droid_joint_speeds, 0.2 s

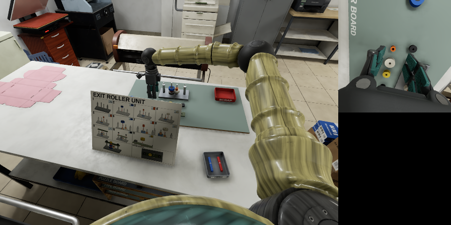R joints 96 40 71 81 97 75 -18, 872 -263 98, 0 0 -100, 85 -53 0, 55. Torso joints 811. Base. Head -24 46. Camera 124 -33 720, 64 -29 -72, -41 -91 0

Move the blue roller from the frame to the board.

[0.14, 0.13, 0.02, -0.12, 0.10, 0.16, -0.27, 0.51, -0.001, 0.000, 0.000, 0.00, 0.00, 0.00]
